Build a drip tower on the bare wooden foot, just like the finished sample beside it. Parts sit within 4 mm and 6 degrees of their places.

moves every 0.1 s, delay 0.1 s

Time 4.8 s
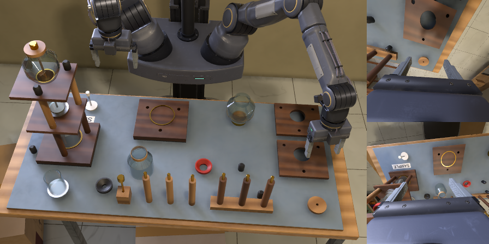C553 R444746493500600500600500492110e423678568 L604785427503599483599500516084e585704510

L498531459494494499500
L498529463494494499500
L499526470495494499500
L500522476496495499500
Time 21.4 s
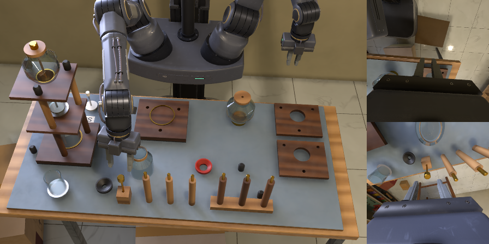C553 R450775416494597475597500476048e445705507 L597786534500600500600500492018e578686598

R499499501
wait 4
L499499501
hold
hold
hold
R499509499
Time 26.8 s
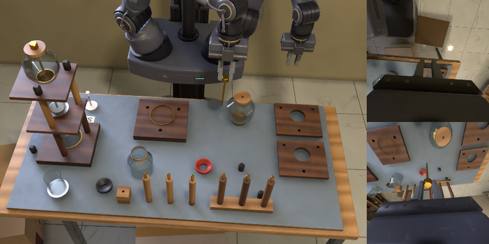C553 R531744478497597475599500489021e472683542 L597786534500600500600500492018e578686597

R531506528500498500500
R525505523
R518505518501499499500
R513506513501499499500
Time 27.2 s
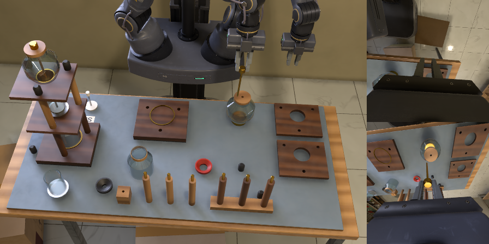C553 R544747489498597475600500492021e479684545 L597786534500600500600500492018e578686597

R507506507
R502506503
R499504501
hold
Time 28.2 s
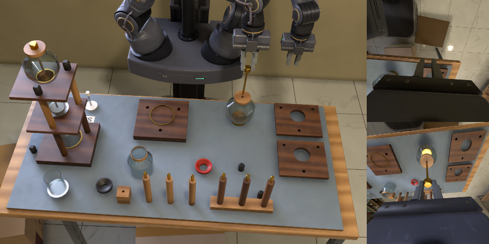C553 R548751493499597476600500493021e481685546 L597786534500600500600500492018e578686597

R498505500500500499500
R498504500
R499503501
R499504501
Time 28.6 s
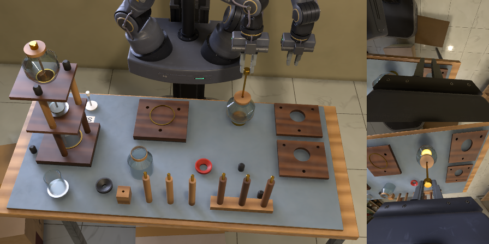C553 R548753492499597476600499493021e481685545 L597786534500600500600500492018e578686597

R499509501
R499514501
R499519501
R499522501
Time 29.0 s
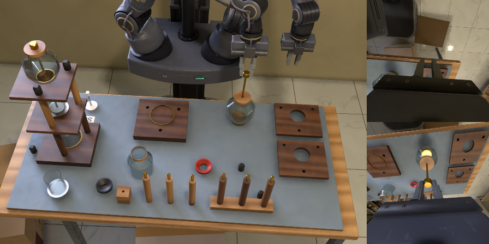C553 R548759492499597476600499493021e482685545 L597786534500600500600500492018e578686597

R499526500
R499528500
R499529501
R499529501
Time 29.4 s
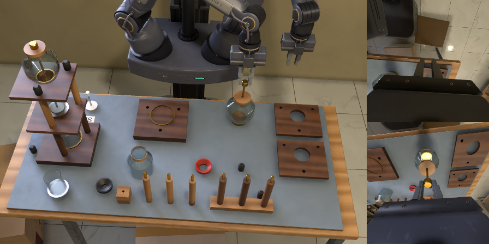C553 R548769492499597476600499493021e484686544 L597786534500600500600500492018e578686597

R499526501
R498524500
R498521501
R499516501
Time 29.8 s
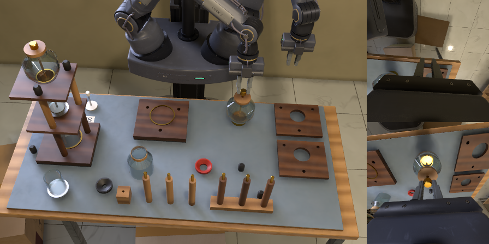C553 R548781492499597476600499493021e487689542 L597786534500600500600500492018e578686597

R499509501
hold
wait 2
R499499501500500500540
R499499501500500500540
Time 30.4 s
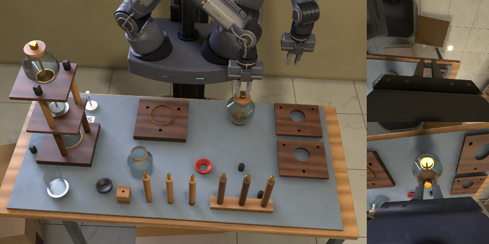C553 R548784492499597476600499493021e488690541 L597786534500600500600500492018e578686597

R499499500500500500540
R500499500500500500540
R500500501500500500537
R499500501
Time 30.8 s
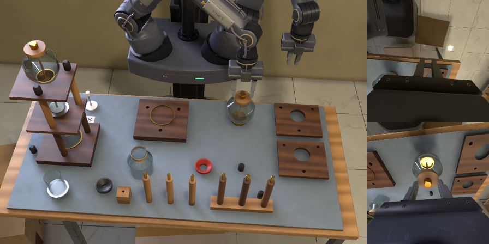C553 R548784492499597476600499493061e488690541 L597786534500600500600500492018e578686597

hold
hold
R499491503
R500477506
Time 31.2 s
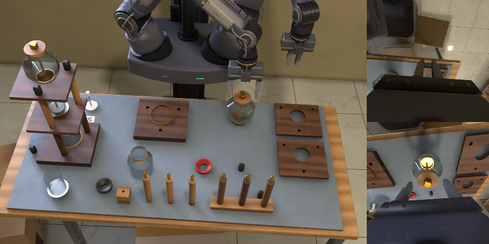C553 R548784492499597476600499493080e488690542 L597786534500600500600500492018e578686597

R495467504
R485466496
R472473483
R462484473
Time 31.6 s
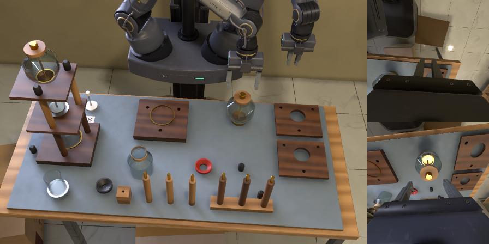C553 R544771492499597476600499493080e481685543 L597786534500600500600500492018e578686597

R455493468
R453497468502500500500
R452498470503500500500
R451499472504500500500
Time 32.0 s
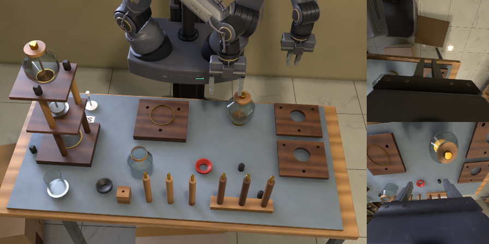C553 R529768480499597477600499493080e472684540 L597786534500600500600500492018e578686597

R450500474504500500500
R448501475504500500500
R449503476504500500500
R450505476505500500500
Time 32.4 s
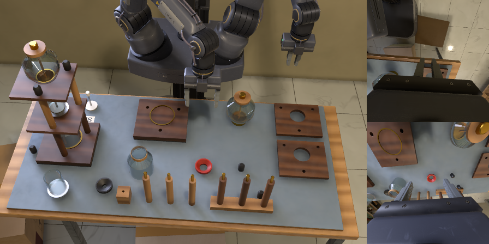C553 R506769467500599483600499493080e458684533 L597786534500600500600500492018e578686597

R449506475505500500500
R450507475504500500500
R450508475504500500500
R452510474505500500500
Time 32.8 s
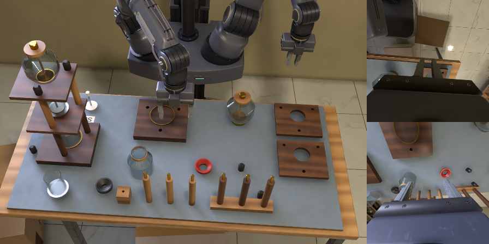C553 R485772456500600490600500493080e450687527 L597786534500600500600500492018e578686597

R455510473504501500500
R457511473504501500500
R464511476504500500500
R471512480503500500500
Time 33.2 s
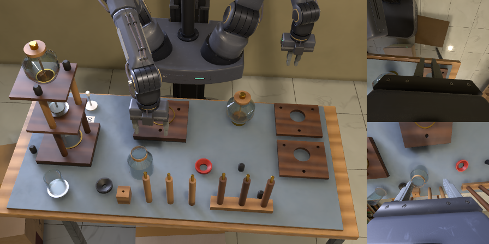C553 R467776445500600497600500492080e445695517 L597786534500600500600500492018e578686597

R482512487502500500500
R491513495
R498511499
hold
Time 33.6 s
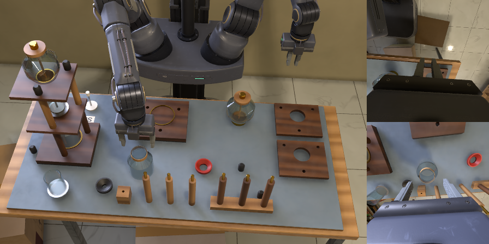C553 R461781440500600500600500492080e444699513 L597786533500600500600500492018e578686598

hold
R499499502
hold
hold
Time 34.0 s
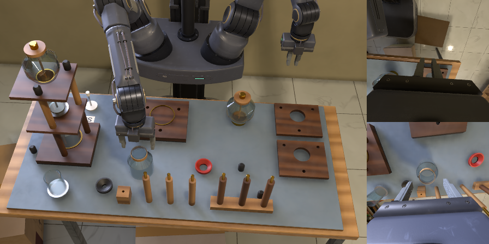C553 R461783440500600500600500492080e444699512 L597786534500600500600500492018e578686598

R499508501
R498518502
R497523502
R498521502
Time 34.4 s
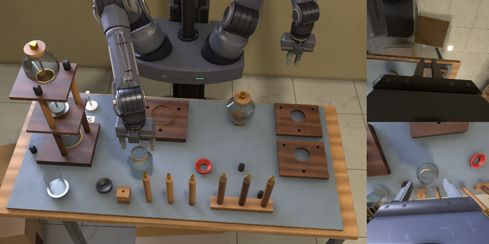C553 R461786440500600500600500492080e444700512 L597786534500600500600500492018e578686597

R500518501
R500513501
R499507501
hold
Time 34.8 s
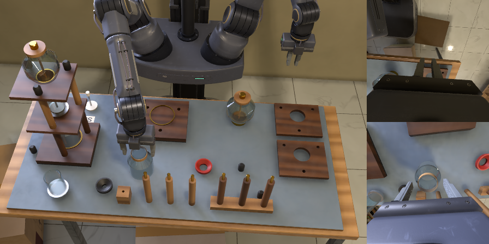C553 R460794440500600500600500492080e444702509 L597786533500600500600500492018e578686597

hold
R500499501
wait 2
R500499501500499500460
R499499501500499500460
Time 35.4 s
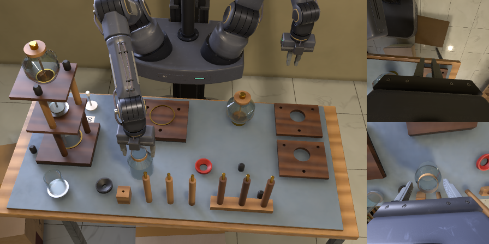C553 R460795440500600500600500493080e444702509 L597786534500600500600500492018e578686597

R499499501500500500460
hold
hold
hold
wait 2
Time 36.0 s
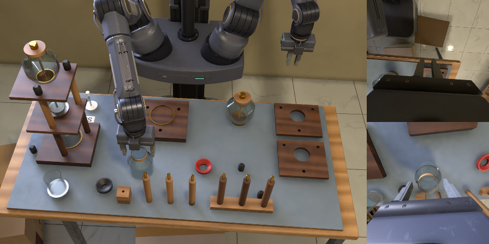C553 R460794440500600500600500493075e444702509 L597786534500600500600500492018e578686597

R500500501500500500460
R500500501500500500460
R499500501500500500490
R499500501500500499490
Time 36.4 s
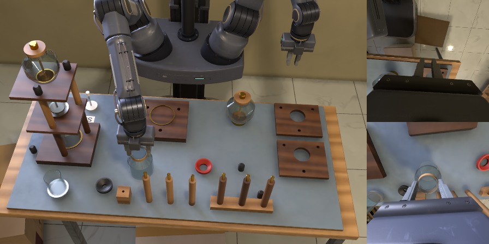C553 R460794440499600500600501493054e445702509 L597786534500600500600500492018e578686597

R499495501500500499490
R500487502
R502477508499500500500
R505471519
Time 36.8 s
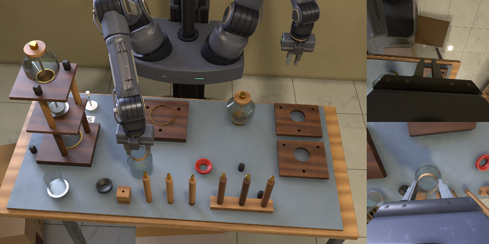C553 R460792441500600500600500493054e444700511 L597786533500600500600500492018e578686598

R508469531
R512472540
R515477546
R516484548
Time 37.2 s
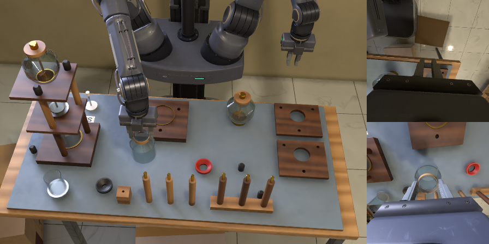C553 R464780454500600499600500493054e443689525 L597786534500600500600500492018e578686597

R516491550
R516497552
R516502549
R515505546
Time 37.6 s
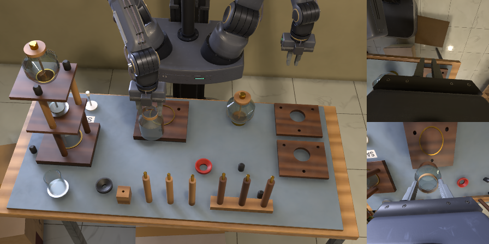C553 R471778474500600499600500493054e441681538 L597786534500600500600500492018e578686597

R513507540
R511508535
R508508527
R506508521
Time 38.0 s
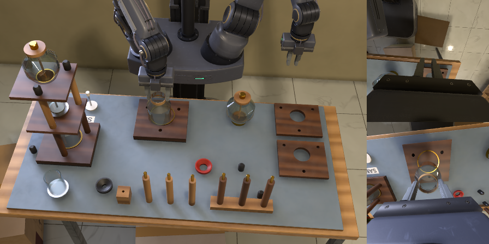C553 R476780488500600499600500493054e440679544 L597786534500600500600500492018e578686597

R503508513
R501507506
R500505502
R499503500
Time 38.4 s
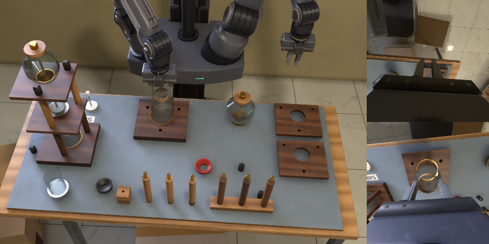C553 R477784495500600500600500493054e440679545 L597786534500600500600500492018e578686597

hold
hold
hold
R499501501
R498503502
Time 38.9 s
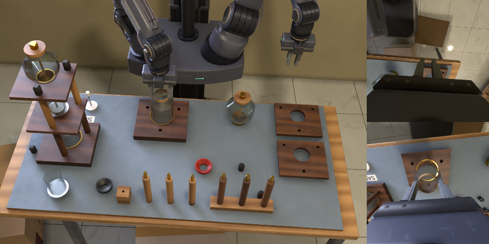C553 R477785494500600500600500493054e440679545 L597786534500600500600500492018e578686597

R497503502
hold
R499501501
R500502501
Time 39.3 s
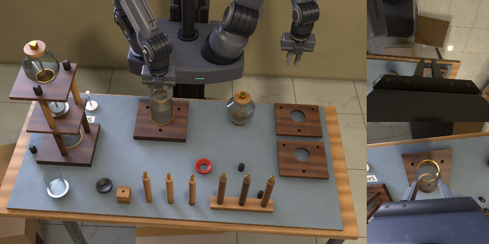C553 R477786495500600500600500493054e440679544 L597786534500600500600500492018e578686597

R500503501
R499503501
R499503501
hold
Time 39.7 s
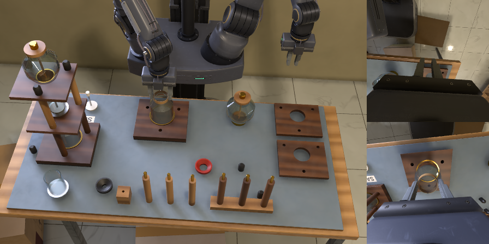C553 R477788495500600500600500493054e441679544 L597786534500600500600500492018e578686597

hold
R500500500500500500528
hold
hold
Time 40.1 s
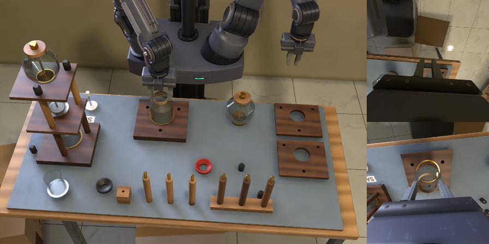C553 R477788495500600500600500493054e441679543 L597786534500600500600500492018e578686597

R499500501
hold
hold
R500497501
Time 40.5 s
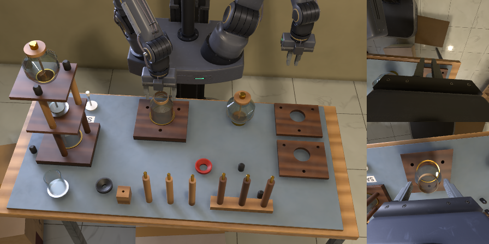C553 R477789495500600500600500493082e441679543 L597786534500600500600500492018e578686597

R500485501
R499471499500501500500
R497463494499505500500
R495462487498509500500
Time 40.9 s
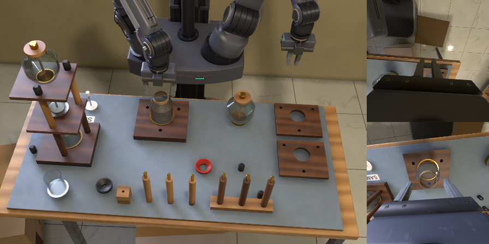C553 R476779494500600499599500490082e438678548 L597786534500600500600500492018e578686597

R490468475497514500500
R485475465496517501500
R480483458496518501500
R478490455496518501500
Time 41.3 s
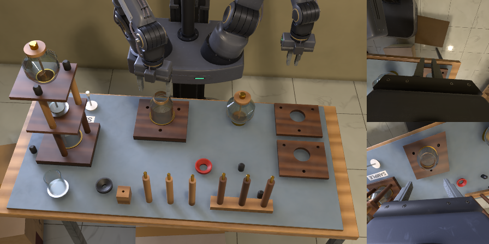C553 R471768480498600495595500468082e438678547 L597786534500600500600500492018e578686597

R475498454496519502500
R475504454496519502500
R473510455496519502500
R472515457496519502500
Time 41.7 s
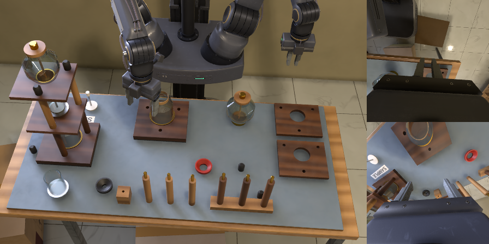C553 R461769461494599491583500443082e443682536 L597786534500600500600500492018e578686597

R473520459497518503500
R473523461497518503500
R472528462497519503500
R473530464496519503500
